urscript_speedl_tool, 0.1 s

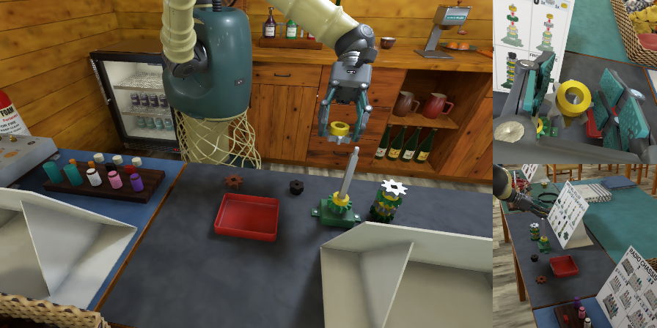R 191 236 444, -27 50 -82, -95 -1 31, 56. Camera 500, 0 60 80, 100 0 0

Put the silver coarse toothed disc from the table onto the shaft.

speedl(in_tool([-0.010, -0.103, 0.017, 0.15, -0.05, -0.02]), a=5)
rq_move(149)
